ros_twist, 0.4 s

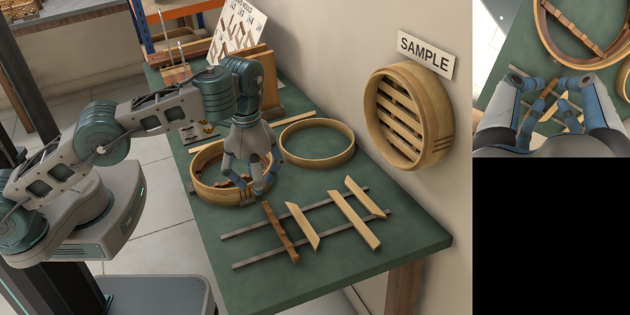R 499 19 109, -1 1 -100, 97 26 -1, 40, tips 0 -30 158, 30 0 158, 0 29 158, -30 0 157. Base. Camera 624 -701 720, -17 79 -59, 98 11 -15

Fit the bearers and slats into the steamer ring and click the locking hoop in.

twist: {linear: {x: 0.096, y: -0.140, z: -0.044}, angular: {x: 0.00, y: -0.01, z: -1.19}}
gripper: {position: 0.040}
thumb: {thumb_x: 0.000, thumb_y: 0.000, thumb_z: 0.000}
index: {index_x: 0.000, index_y: 0.000, index_z: 0.000}
middle: {middle_x: 0.000, middle_y: 0.000, middle_z: 0.000}
ring: {ring_x: 0.000, ring_y: 0.000, ring_z: 0.000}
cmd_vel: {linear: {x: 0.000, y: 0.000}, angular: {z: 0.000}}
